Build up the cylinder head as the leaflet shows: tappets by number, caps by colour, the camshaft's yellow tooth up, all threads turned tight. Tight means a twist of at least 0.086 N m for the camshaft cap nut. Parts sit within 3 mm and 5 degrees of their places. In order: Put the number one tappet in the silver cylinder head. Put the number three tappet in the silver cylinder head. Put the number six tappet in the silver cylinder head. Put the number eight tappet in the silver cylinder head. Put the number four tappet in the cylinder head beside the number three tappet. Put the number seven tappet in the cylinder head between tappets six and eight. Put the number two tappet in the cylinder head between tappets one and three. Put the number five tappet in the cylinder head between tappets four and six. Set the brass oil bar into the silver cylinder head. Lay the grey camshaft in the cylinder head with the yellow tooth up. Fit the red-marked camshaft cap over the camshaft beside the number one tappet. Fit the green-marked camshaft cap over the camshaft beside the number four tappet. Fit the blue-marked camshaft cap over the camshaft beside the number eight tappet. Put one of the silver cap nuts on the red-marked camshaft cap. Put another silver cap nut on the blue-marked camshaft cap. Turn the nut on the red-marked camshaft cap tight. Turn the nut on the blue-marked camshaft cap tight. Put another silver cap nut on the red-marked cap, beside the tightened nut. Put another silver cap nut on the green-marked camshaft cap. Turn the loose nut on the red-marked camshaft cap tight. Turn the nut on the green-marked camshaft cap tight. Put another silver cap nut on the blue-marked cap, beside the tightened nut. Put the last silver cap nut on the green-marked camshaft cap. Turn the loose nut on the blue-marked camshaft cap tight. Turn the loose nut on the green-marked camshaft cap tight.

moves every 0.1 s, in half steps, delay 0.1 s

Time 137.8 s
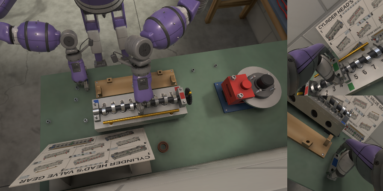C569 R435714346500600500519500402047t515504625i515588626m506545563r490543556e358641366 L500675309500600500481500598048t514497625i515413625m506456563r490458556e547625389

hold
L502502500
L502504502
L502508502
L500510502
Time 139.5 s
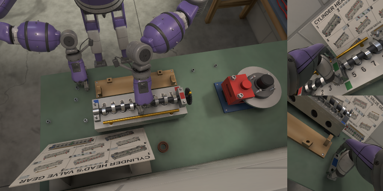C569 R435714346500600500519500402047t515504625i515588626m506545563r490543556e358641366 L500683309500600500481500598048t515497625i515413625m506456563r490458556e547629389

hold
Lt500483500i501515499r500499500
L500502502t500493500i500506500
Lt500501500i500499500r500501500
Lr500501500
Lt500502500i500499500
Lt500502500i500498500
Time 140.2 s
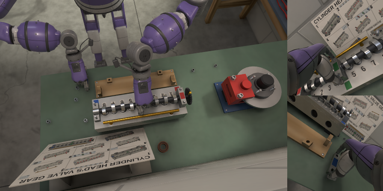C569 R435714346500600500519500402047t515504625i515588626m506545563r490543556e358641366 L500684309500600500481500598050t515499624i515411625m506456563r490458556e547629390

Lt500504500i500495500m500500501
Lt500504500i500494500m500501505r500501505
Lt500502500m500502507
Lm500501507r500500506
R500498500 Lm500500506r500501505
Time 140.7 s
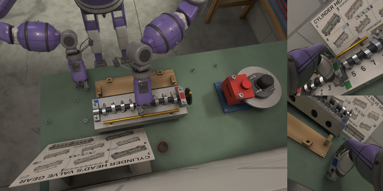C569 R435714346500600500519500402047t515504625i515588626m506545563r490543556e358641366 L500684309500600500481500598057t515503624i515405625m506457568r490459560e547629390

R501474496 L500490498r500501504
R504444491 L502480500r500501503
R513420473e501454487 L507474503
R522412457e510446481 L514478509
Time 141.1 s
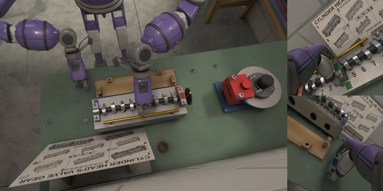C569 R435709345500600500519500402047t515504625i515588626m506545563r490543556e358639366 L500682309500600500481500598057t515503624i515405625m506457574r490460565e547628390

R530408439e520444479 L526482515
R533416434e525454481 L533484520
R536420427e530454477 L537484523
R536426425 L537486523
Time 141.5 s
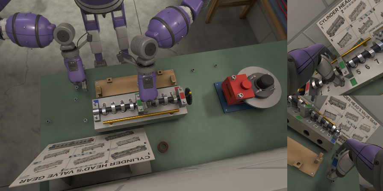C569 R441691334500600500519500402047t515504625i515588625m506545563r490543556e361628362 L505678312500600500481500598057t515503624i515405625m506457574r490460566e551626393

R538426419 L537484523
R538432419 L537482521m500500501e525484532
R541442414 L537484523
R543450411 L537484523
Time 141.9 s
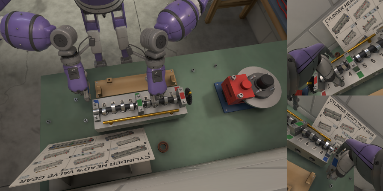C569 R448676318500600500519500402047t515504625i515588625m506545563r490543556e369620357 L513675317500600500481500598057t515503624i515405625m506457574r490460566e557625400

R536490425 L533488522
R527528443 L528486517
R512540471e521516494 L519492510
R503522487
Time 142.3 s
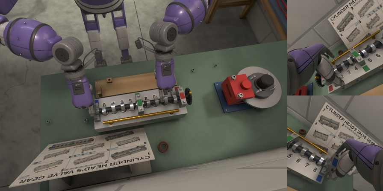C569 R456673302500600500519500402047t515504625i515588625m506545563r490543556e380620354 L520672321500600500481500598057t515503624i515405625m506457575r490460566e561623406

hold
hold
R498500502500498500500
hold
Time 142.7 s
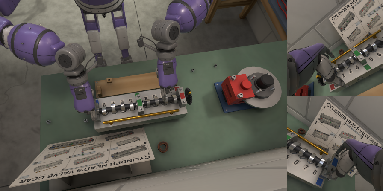C569 R456675301500600500519500402047t515504625i515588625m506545563r490543556e381620353 L521671322500600500481500598057t515503624i515405625m506457575r490460566e562623407

R500502500
R502504500
R504506501
R502510502
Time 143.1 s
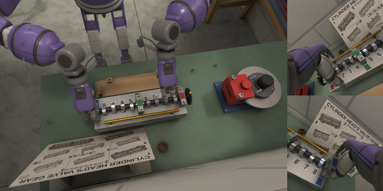C569 R456676301500600500520500402047t515504625i515588625m506545563r490543556e381621353 L521671322500600500481500598057t515503624i515405625m506457575r490460566e562623407

R500512502
R500512500
R500512500
R500512500
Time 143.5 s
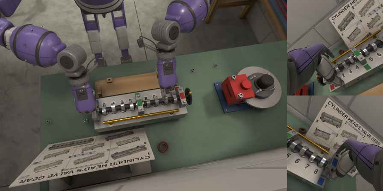C569 R457678301500600500520500402047t515504625i515588625m506545563r490543556e381622353 L521671322500600500481500598057t515503624i515405625m506457575r490460566e562623407

R500512500
R500510500
R500512500
R500512500
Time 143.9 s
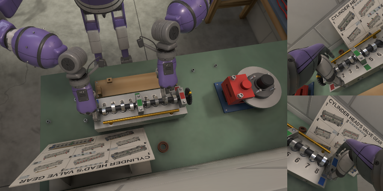C569 R457680301500600500520500402047t515504625i515588625m506545563r490543556e381623353 L521671321500600500481500598057t515503624i515405625m506457575r490460566e562623407

R500512500
R500510500
R500510500
hold
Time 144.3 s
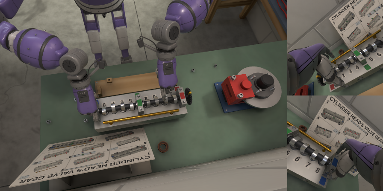C569 R457683301500600500520500402047t515504625i515588625m506545563r490543556e382625353 L521671321500600500481500598057t515503624i515405625m506457575r490460566e562623407

R500502500
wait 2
Rt500512500i501489500
Rt500504500i500497500
Rt500499500i500501500
Rt500498500i500501500
Rt500498500i500501500
Rt500498500i500502500
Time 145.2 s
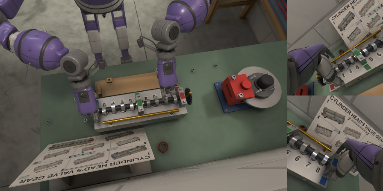C569 R457684301500600500520500402050t515502625i515590625m506545563r490543556e382625353 L521671322500600500481500598057t515503624i515405625m506457575r490460566e562623407

Rt500496500i500505500m500499502r500499502
Ri500505500m500499506r500499505
Rm500498507r500498506
Rm500499507r500499506
R500496500m500500506r500499504 L503500504t500497500i500503500
